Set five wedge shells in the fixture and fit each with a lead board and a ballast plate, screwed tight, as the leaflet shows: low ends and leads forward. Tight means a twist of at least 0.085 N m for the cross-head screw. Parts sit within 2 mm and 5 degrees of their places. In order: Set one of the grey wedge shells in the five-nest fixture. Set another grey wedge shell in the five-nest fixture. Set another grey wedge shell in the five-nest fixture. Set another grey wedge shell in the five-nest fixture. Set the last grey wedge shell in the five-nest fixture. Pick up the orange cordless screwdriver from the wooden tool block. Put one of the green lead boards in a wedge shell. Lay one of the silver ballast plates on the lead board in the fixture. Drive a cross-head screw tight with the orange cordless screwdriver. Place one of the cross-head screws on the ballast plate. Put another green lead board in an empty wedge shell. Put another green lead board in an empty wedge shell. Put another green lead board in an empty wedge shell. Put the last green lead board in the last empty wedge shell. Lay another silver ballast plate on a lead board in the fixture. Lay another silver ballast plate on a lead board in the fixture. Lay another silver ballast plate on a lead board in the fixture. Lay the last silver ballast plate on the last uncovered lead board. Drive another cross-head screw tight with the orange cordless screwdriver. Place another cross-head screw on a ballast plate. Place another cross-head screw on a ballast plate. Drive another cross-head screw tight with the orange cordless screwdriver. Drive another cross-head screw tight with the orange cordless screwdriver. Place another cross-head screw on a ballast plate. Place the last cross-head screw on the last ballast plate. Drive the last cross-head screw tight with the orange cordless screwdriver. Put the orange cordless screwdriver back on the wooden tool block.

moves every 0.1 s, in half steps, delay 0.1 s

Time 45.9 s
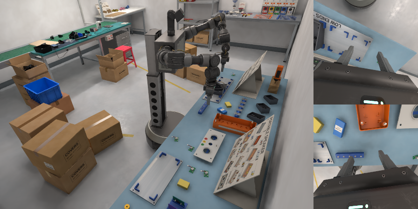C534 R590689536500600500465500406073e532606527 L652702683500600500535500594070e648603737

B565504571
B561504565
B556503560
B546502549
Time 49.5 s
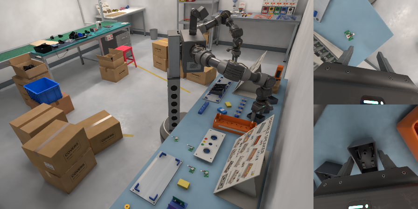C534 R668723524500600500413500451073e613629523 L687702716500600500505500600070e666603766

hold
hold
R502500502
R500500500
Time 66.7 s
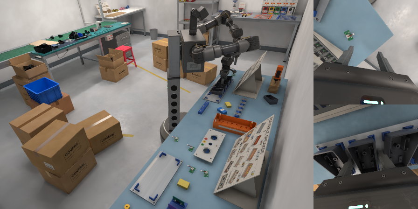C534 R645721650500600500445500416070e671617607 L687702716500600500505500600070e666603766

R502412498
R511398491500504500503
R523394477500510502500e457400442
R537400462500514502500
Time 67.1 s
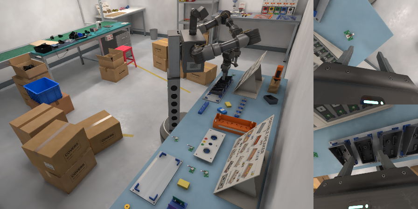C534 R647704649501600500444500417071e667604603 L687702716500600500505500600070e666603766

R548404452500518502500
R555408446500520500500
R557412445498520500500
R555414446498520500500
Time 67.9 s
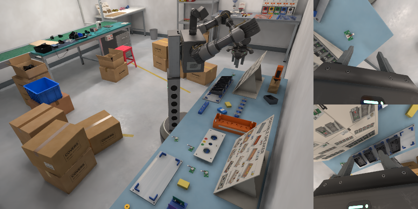C534 R666668629500600500425500434073e647580575 L687702716500600500505500600070e666603766

R557414445498520500500e457464487
R560420441498522500500e457456503
R564426435498526500500e465458510
R571442428498528500500e482474514
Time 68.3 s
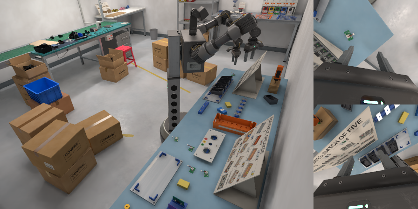C534 R678652618499600500416499445073e638573571 L687702716500600500505500600070e666603766

R578458423498530500500e500492514
R583482420498530500500e516506516
R585502418500530498500e529518514
R580530421498528500500e537532509
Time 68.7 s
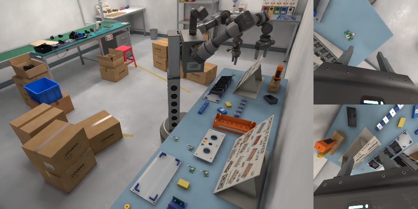C534 R692645603499600500407499463073e636570574 L687702716500600500505500600070e666603766

R571554428498526498500e544544501
R560580441498522500500
R548598454498518498500
R537610464498514500500
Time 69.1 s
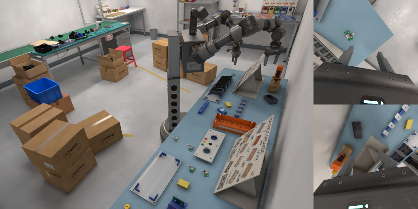C534 R706655590499600500402499478073e644578575 L687702716500600500505500600070e666603766

R532614470498512498500
R530616471500510500500
R530612471500510498500
R530614471500510498500e534584484
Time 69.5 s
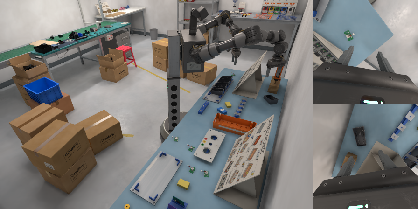C534 R712677584499600500401499486073e652591571 L687702716500600500505500600070e666603766

R528612469498512498500e532594484
R524610473500510500500
R519604478500508500500
R512588487e517572494
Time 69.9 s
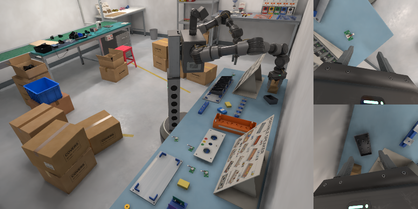C534 R717698579499600500400499493073e658608569 L687702716500600500505500600070e666603766

R505568495
R500544498
R500522500
hold
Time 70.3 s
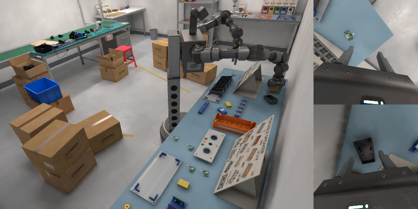C534 R718710577499600500400499494073e661619568 L687702716500600500505500600070e666603766

R502498502
hold
hold
R498516500
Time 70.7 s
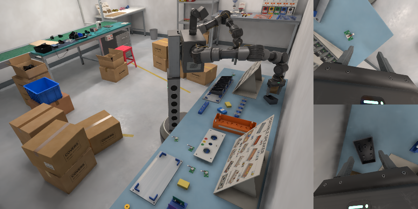C534 R718710577499600500400499494073e661620568 L687702716500600500505500600070e666603766

R498534500
R498548498
R500548498e503542494
R500544500500502498500
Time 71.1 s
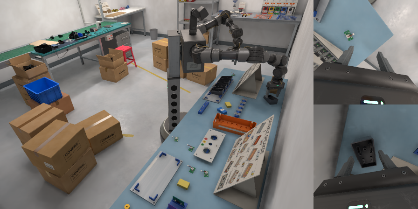C534 R718717577499600500400499494073e662623568 L687702716500600500505500600070e666603766

R498536500
R500520500 L500498500
R498512500500500500473
hold
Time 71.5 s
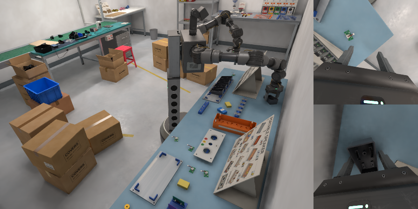C534 R718723577500600500400500495073e662629568 L687702716500600500505500600070e666603766

hold
hold
hold
hold
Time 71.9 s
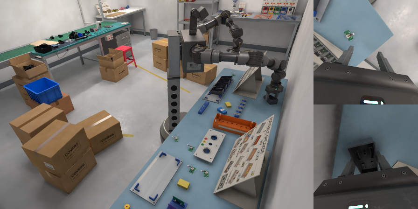C534 R718724577500600500400500495057e662630568 L687702716500600500505500600070e666603766

hold
R500478500 L490484503500500500496
R500452500 L479464505
R500418500 L465436510
R496398501 L452422510
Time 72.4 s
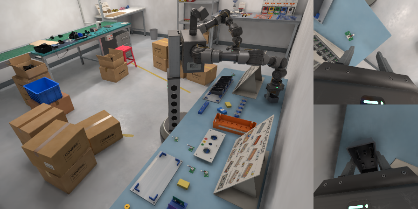C534 R718718577500600500400500495057e661627567 L685698717500600500505500600066e664601768

R497382506500498500500 L448412512
R495380509500494500500 L450418514e456438527
R492380513500492500500e484414512 L460434511
R490382515500492502500e481412520 L471454506
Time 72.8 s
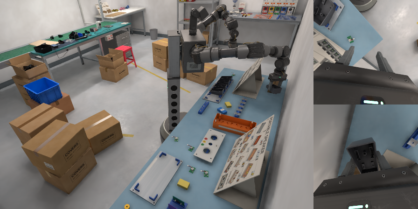C534 R718696578501600500400501493057e659615566 L675682719501600500505500600066e657590773

R488382515500492502500e481412526 L484474502
R488384515500492502500e478416530
R490382517500490500500e477416535
R488382517500490500500e476416543
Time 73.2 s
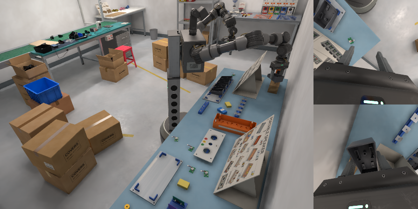C534 R716673581500600500401500487057e655598570 L672677719500600500505500600066e653586775

R483386524500486500500e474420547
R477392535500480500500e468420548
R463408556500468500500e461424539
R450430574500458502500e457434525
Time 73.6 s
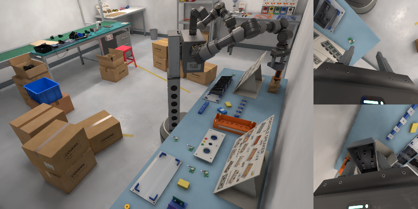C534 R712652586501600500403501476057e649582578 L673677719500600500505500600066e653586775

R439458589500450502500
R438480597500444500500
R433496599500442500500
R433500600502442500500
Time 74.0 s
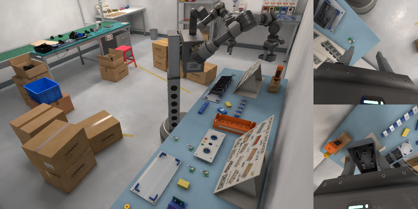C534 R701644603501600499416500445057e642571581 L672677719500600500505500600066e654586775

R433502600502442502500
R433504600502442502500e487480521
R433512600500442502500e495486524
R435524599500444500500e507500521
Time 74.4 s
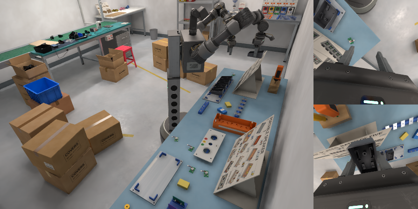C534 R688645622500600499443500418057e638567583 L672677719500600500505500600066e654586775

R440544593502446500500e522512521
R445560586502450500500
R450576576502456502500
R453586571502460502500
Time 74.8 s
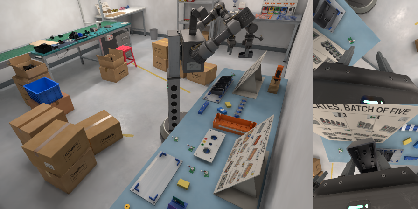C534 R676653640501600499475499403057e641568588 L672677719500600500505500600066e653586775

R458592565502462500500
R458594563502464500500
R458594563502464500500e545542558
R458594561500464500500
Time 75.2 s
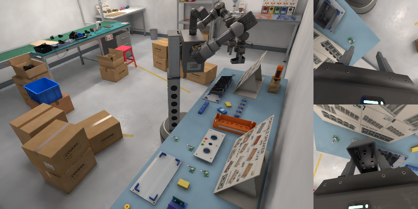C534 R668671652500600499499499400057e650575596 L673677719500600500505500600066e654586775

R458594561500464500500
R458592561500464500500 L500500502
R460590560502466500500
R463584556502468500500
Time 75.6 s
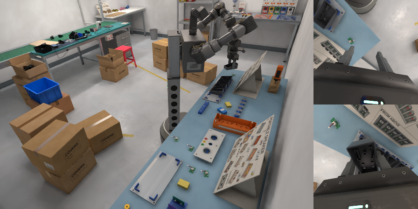C534 R660689664500600499524499403057e658585610 L673677720500600500505500600066e654586775

R470566543502476500500e516544563
R478546532500482500500
R488524517500490498500
hold
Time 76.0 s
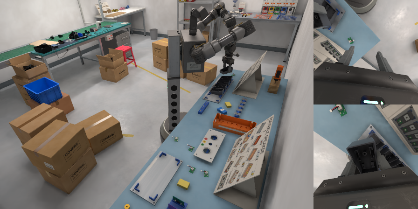C534 R655702672500600499538500408057e662594623 L673677720500600500505500600066e653586775

hold
R500500498
hold
B500500497
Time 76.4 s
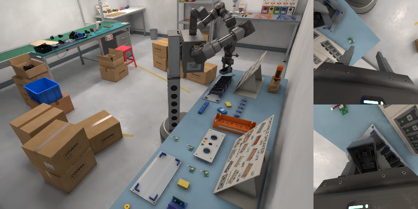C534 R655702672501600500539500408057e662595624 L673677720500600500505500600066e653586775

B500500490
B500500480
B500500470
L500500496 B500500460
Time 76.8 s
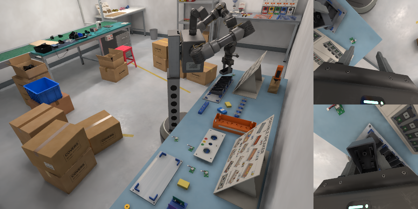C534 R654702669501600499536499407057e661595621 L674677716500600500508500600066e656586772

B500500451
B501500441
L500498498 B501500435
R500500498 B501500428
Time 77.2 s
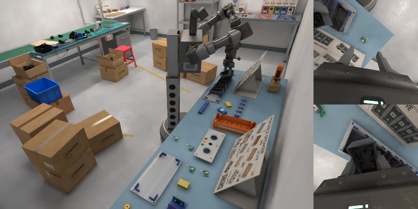C534 R652702655500600500522499402057e653595608 L679677698500600500523500597066e668586759

L500500496 B500500423
B500500419
R498498498 B501500418
L498498501500502500500 B501500415
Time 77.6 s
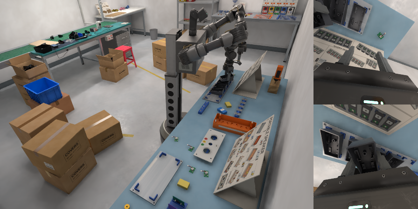C534 R645702635500600500499500400057e636595590 L681677671500600500544500590066e683586733

B501500416
B501500416
B501500421
B501500424
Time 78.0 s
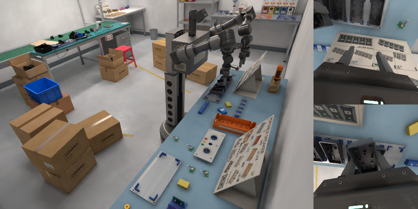C534 R633702616500600500476500403057e613595575 L676677643500600500565500576066e694586702

B501501430
B501501435
L501500502 B501501444
B501501452
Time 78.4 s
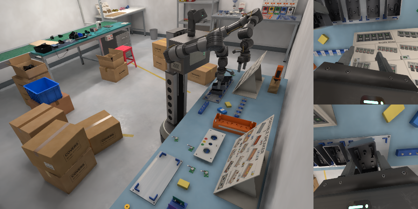C534 R620702603500600499457500410057e591595566 L667677621500600500579500562066e696586674

B501501462
L500500503500498500500 B501501472
R501500501 B501501482
R503500503 L502500504
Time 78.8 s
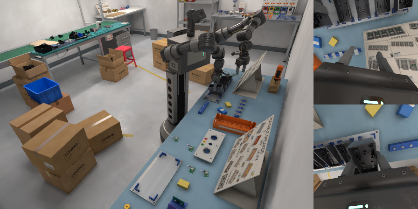C534 R612702597500600499448500415057e578595563 L661677610500600500584500554066e695586658

hold
hold
hold
hold
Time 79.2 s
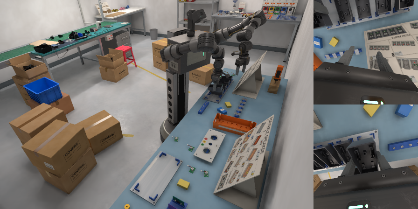C534 R612702597500600499447499415057e577595563 L661677610500600500584500554066e695586657

hold
R493512496500502500500 L507482507500484500500 B500500500
R488526492500504500500 L519462515500466500500
R487546494 L536438522500442500500
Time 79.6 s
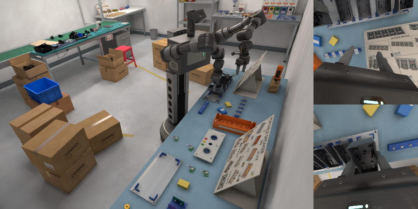C534 R611704597500600499447499415057e577595563 L662675610500600500581500559066e695585657

R493556496 L551424524500426500500
R497556497 L566420519500412500500e496456570
R500542500 L580426513500408500500e489456560
R500524500 L591438504501406499500e485462546
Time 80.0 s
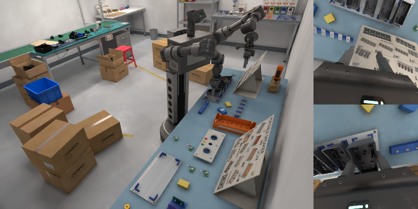C534 R610714596500600499446499416057e579603560 L672662614500600500543500590066e697580669

L600450496501408499500e486474528
L607464489501408499500e492488509
L613476486500406500500e500502494
L611492485500404500500e503510481
